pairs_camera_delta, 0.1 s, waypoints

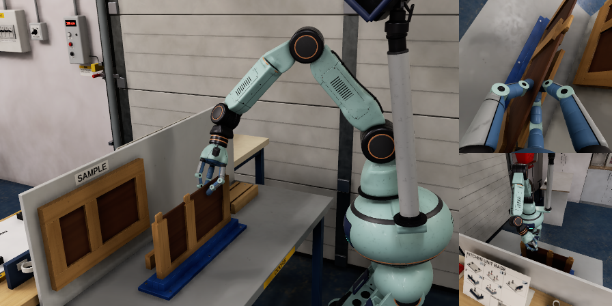R -76 120 1591, -25 95 -18, -87 -14 47, 0, tips 0 -11 146, 4 4 145, -5 5 145. Base. Camera 839, -4 -94 -33

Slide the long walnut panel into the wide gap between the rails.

position x=+0 y=+4 z=+1 rotation rx=-0.3 ry=-0.6 rz=+0.2 grip=+45 thumb thumb_x=+0 thumb_y=+33 thumb_z=-25 index index_x=-34 index_y=-22 index_z=-40 middle middle_x=+35 middle_y=-22 middle_z=-39 | base forward=+0 left=+0 turn_left=+0.0
